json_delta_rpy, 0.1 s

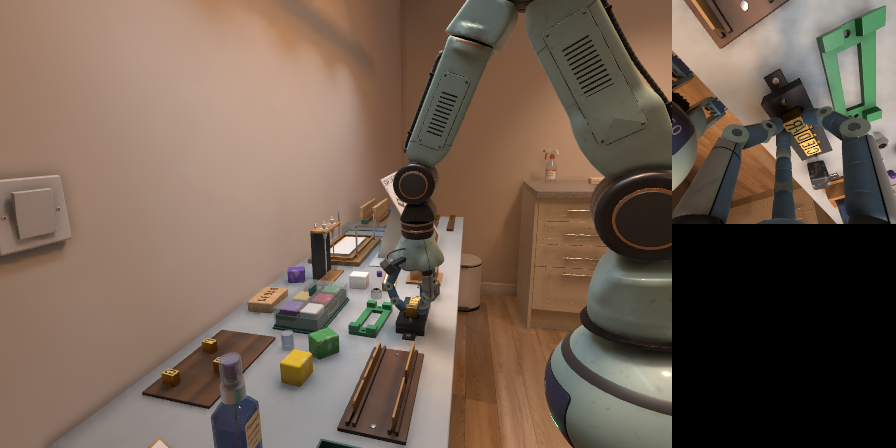R 295 -72 49, -1 -9 -100, 56 -82 7, 17, tips 0 -9 146, 28 15 146, -8 4 146. Base. Camera 179 640 369, 37 -91 -20, -93 -36 -4

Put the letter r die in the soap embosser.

{"arm": {"position": {"x": 0.4, "y": 0.0, "z": -1.8}, "grip": 0.01}}
